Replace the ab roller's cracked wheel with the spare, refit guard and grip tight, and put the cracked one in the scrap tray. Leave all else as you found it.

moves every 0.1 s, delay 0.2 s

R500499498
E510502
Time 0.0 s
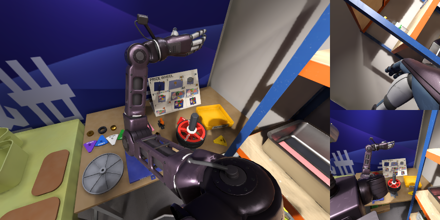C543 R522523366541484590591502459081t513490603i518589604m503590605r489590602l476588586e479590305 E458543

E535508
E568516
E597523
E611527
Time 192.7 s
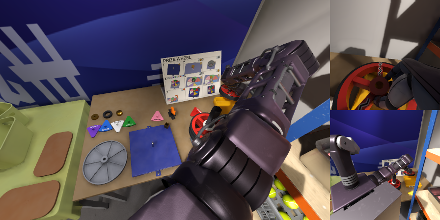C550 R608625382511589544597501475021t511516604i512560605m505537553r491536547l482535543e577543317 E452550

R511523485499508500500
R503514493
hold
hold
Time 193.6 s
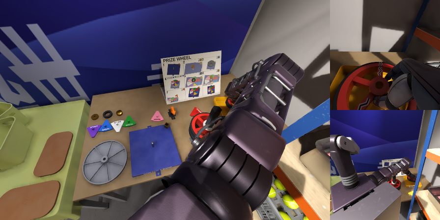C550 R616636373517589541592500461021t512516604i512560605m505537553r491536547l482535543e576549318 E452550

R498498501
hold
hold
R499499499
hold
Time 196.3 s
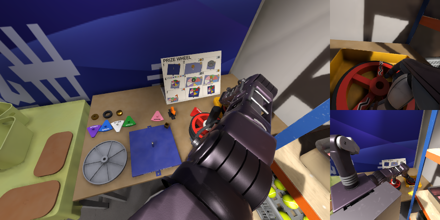C550 R615652374518589542592500461038t512504605i513574606m505536560r492534552l482533548e572565320 E452550

R499473499t500504500i500498500r500500502l500500502
R499463499t500499500i500502500m500500501
R499455499500502500500
R498452499500505500500t500497500
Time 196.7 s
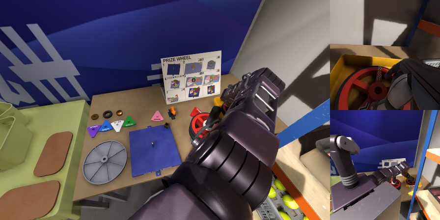C550 R615643374518589542592500461036t512506605i513573606m505536562r491534555l482533550e575556320 E452550

R498456500500507500500t500494500i500505500
R498463500500508500500
R499469500500508500500t500492500i500507500
R499473500500508500500
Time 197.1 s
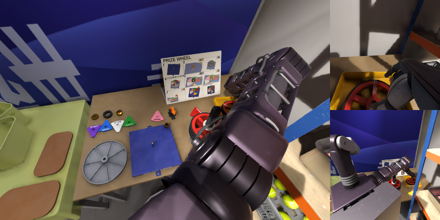C550 R615626374522589541588500453045t512500605i513579606m505536562r491534555l482533550e576543317 E452550

R499477500500508500500t500495499i500505499
R498481500500507500500
R499487499
R499494499500502500500t500499500
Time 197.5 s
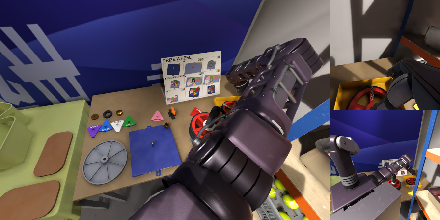C550 R615616374526589538583500444054t512494604i513584605m505536562r491534555l482533550e577539316 E452550

hold
hold
hold
hold
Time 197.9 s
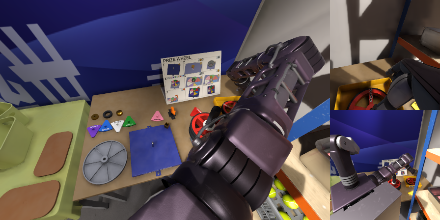C550 R615615374526589538582500442055t512493604i513584605m505536562r491534555l482533550e577538316 E452550

hold
hold
R499499500
hold
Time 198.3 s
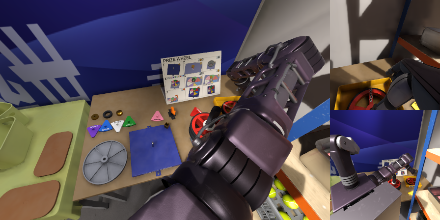C550 R615615374526589538582500442055t512493604i513584605m505536562r491534555l482533550e577538316 E452550

hold
hold
hold
hold
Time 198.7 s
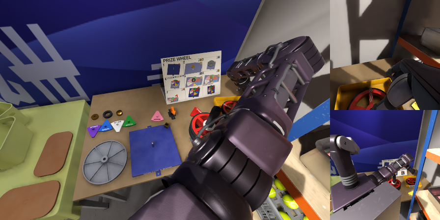C550 R615615374526589538582500442055t512493604i513584605m505536562r491534555l482533550e577539316 E452550

done
